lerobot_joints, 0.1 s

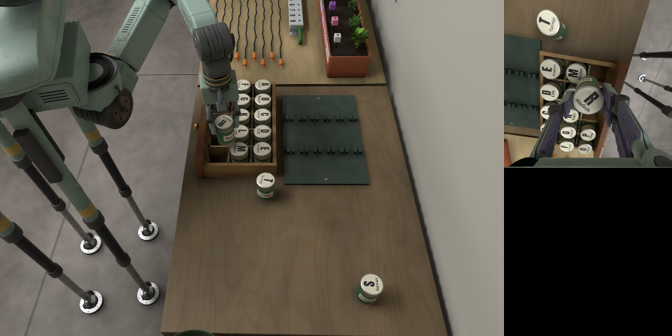R joints -57 111 62 131 56 95 12, 518 -89 166, 1 0 -100, -100 5 -1, 46. Torso joints 563. Base. Camera 481 -780 930, 8 57 -82, 98 -19 -3
{"j1.pos": -56.9, "j2.pos": 111.3, "j3.pos": 61.8, "j4.pos": 130.9, "j5.pos": 56.0, "j6.pos": 95.4, "j7.pos": 12.0, "grip.pos": 39, "t1.pos": 562.7, "forward.pos": 0.0, "left.pos": 0.0, "turn_left.pos": 0.0}

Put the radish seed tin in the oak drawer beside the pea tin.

{"j1.pos": -62.3, "j2.pos": 112.0, "j3.pos": 61.2, "j4.pos": 131.9, "j5.pos": 55.1, "j6.pos": 94.8, "j7.pos": -10.3, "grip.pos": 36, "t1.pos": 563.3, "forward.pos": -0.2, "left.pos": 0.0, "turn_left.pos": 0.0}
